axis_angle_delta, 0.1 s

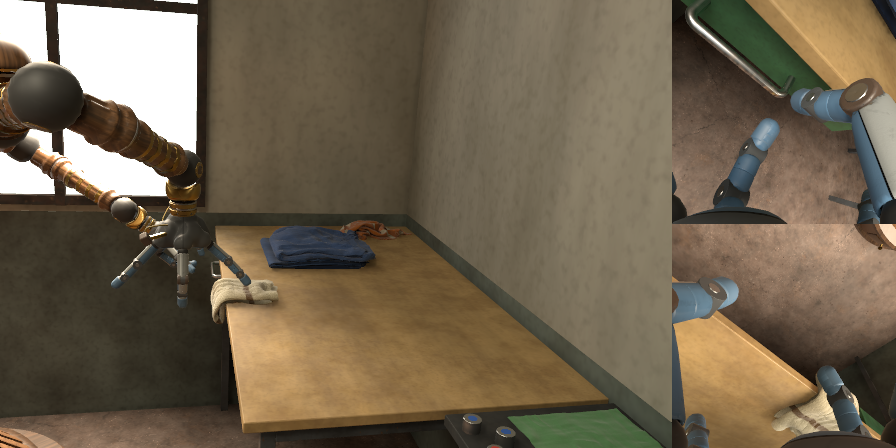R 347 -536 937, 0 0 -100, 58 82 0, 112, tips 0 -66 179, 144 0 159, 0 66 179, -146 0 158. L 780 -5 782, 65 -49 -58, 46 -35 81, 23, tips 0 22 178, 144 0 159, 0 -20 177, -145 0 158. Base. Camera -463 -1674 1484, 73 63 -26, 66 -75 7

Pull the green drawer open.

right position: 0.0 0.0 0.0; rotation: 0.51 0.86 0.00 0.1; gripper: 11.2; thumb: 0.0 0.0 0.0; index: 0.3 0.0 -0.2; middle: 0.0 0.0 0.0; ring: 0.0 0.0 0.0
left position: 0.9 0.8 -0.6; gripper: 1.0; thumb: 0.0 -0.6 -0.3; index: -0.8 0.0 0.6; middle: 0.0 0.9 -0.5; ring: 0.8 0.0 0.6
base: 0.0 0.0 0.0
